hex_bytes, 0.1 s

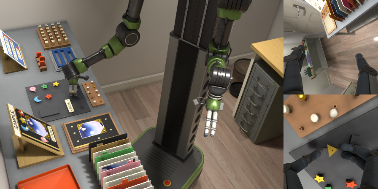R -271 1431 1550, 0 100 9, 2 9 -100, 45, tips 0 -32 129, 12 31 130, -12 31 130. L 351 1114 998, -16 65 -74, 13 76 64, 126, tips 0 75 145, 12 -74 147, -12 -74 147. Base. Camera 1434, 5 68 73, 100 -8 0

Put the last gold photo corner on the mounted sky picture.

7FC7F67D6800800800A28800800800800800800800800800800800800800800800000800800800800800800800800800800800800
